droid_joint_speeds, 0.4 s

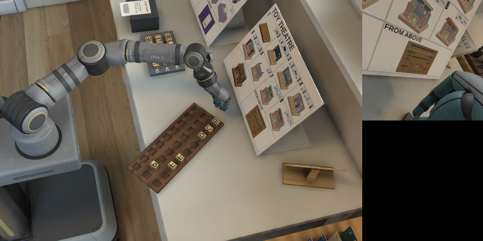R joints -36 80 -89 58 61 63 35, 661 -40 69, 0 0 -100, 60 -80 0, 0, tips 13 32 104, 14 47 105, 5 37 62. Torso joints 403. Base. Camera 290 -796 1255, 16 52 -84, 97 -26 3

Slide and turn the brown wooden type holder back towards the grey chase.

[-0.28, -0.24, 0.16, 0.57, 0.31, -0.36, -1.03, 1.00, 0.000, 0.000, 0.000, 0.000, 0.000, 0.000, 0.000, 0.000, 0.000, 0.000, 0.000, 0.000, 0.000]
